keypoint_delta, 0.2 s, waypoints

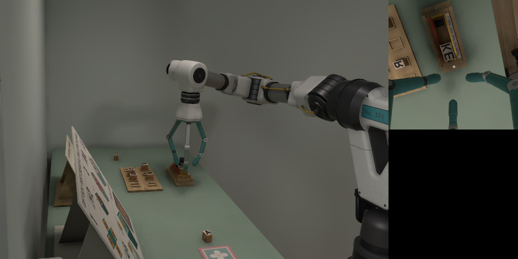R 8 447 1230, 1 100 -1, 87 -1 -49, 50, tips 0 -31 199, 28 15 199, -27 15 200. Base. Camera 1331, 2 26 97, 100 -8 0

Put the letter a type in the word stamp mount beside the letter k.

R510497458496500463504501535t500500500i501500501m499500500 B500500500
